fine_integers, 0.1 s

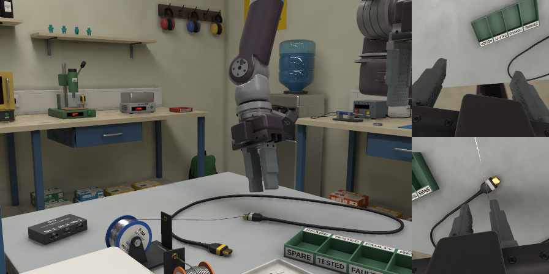R 440 -93 912, 5 38 -93, 29 -89 -34, 28. L 371 183 1082, 0 0 -100, 0 -100 0, 94. Camera 809 515 1110, -38 -91 -15, -92 38 0
44018,-9338,91191,-27359,-3967,-1548,2800,37149,18259,108222,31413,0,-41,9400

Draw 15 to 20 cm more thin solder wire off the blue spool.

43899,-10157,95291,-27359,-3982,-1526,2800,37104,18260,108240,31416,0,-16,9400
